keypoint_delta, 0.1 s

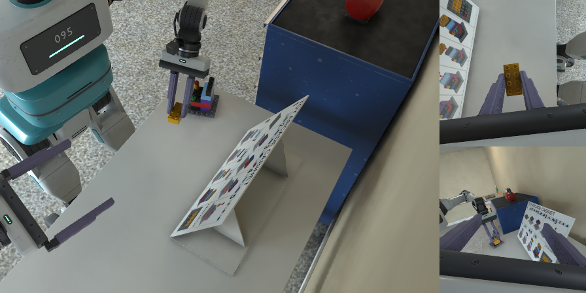R -228 697 417, 72 7 69, 62 37 -69, 128. L -87 931 773, -16 87 -47, -94 0 33, 31. Base. Camera 1824, 3 82 57, 100 -4 0

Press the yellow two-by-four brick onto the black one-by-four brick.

R500500500 L524486541533501490476501512 B500500500
